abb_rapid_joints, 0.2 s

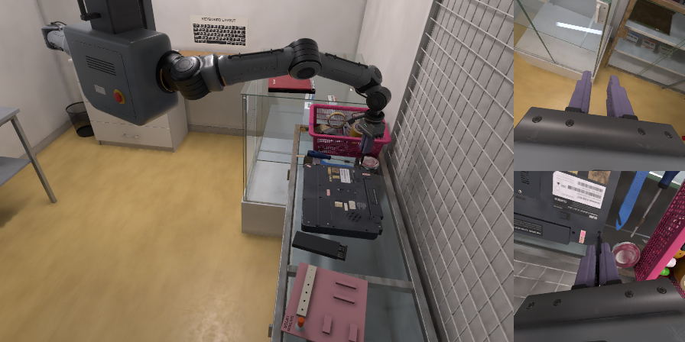R joints -64 124 14 49 -54 44 128, 450 -724 1083, 0 0 -100, 64 77 0, 9. L joints 60 83 -64 123 -43 9 -105, 478 259 1164, 43 -61 -67, -82 -57 0, 26. Torso joints 545. Base. Camera -663 -917 1758, 68 42 -60, 53 -84 2
T_ROB_R: MoveAbsJ [-63.6,123.8,14.4,49.3,-53.6,43.9,127.7], vmax, fine, tool0;
T_ROB_R: g_MoveTo 8.7;
T_ROB_L: MoveAbsJ [60.2,82.8,-63.7,122.6,-42.8,8.6,-104.5], vmax, fine, tool0;
T_ROB_L: g_MoveTo 26.4;
Set_torso [544.6];
Set_base [0.0,0.0,0.0];

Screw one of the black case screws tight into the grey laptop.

T_ROB_R: MoveAbsJ [-62.8,124.3,12.4,49.7,-52.1,44.9,122.6], vmax, fine, tool0;
T_ROB_R: g_MoveTo 0.3;
Set_base [-0.1,0.0,0.0];
